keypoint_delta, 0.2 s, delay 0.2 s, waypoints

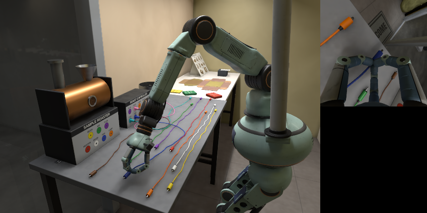R -120 490 648, -33 81 -49, -94 -29 16, 2, tips 0 -10 132, 7 4 129, -7 6 132. Base. Camera 534, 0 34 94, 100 1 0

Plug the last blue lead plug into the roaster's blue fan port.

R499478502495498500503501499t500504498i499500499m505495495 B500500500
